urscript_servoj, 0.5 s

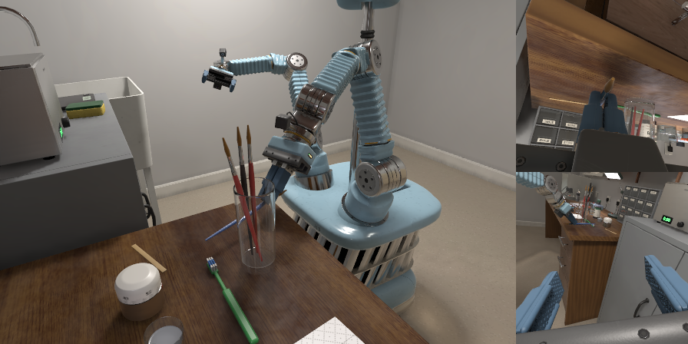R joints -45 -30 -58 105 41 75 68, 374 -313 161, 42 90 -7, 85 -37 37, 94. L joints 91 -37 63 113 34 32 154, 516 337 47, 67 24 -70, -33 94 0, 6. Torso joints 239. Camera 789 877 391, -38 -82 -43, -89 44 -5
servoj([-0.7809, -0.5296, -1.0101, 1.8329, 0.7194, 1.3108, 1.1798]) # right
rq_move(0) # right
servoj([1.5936, -0.6437, 1.0987, 1.9646, 0.5949, 0.5645, 2.6923]) # left
rq_move(238) # left
set_torso([0.239])

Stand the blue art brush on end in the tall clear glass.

servoj([1.5707, -0.6702, 1.0440, 1.9117, 0.5811, 0.6518, 2.7118]) # left
rq_move(255) # left
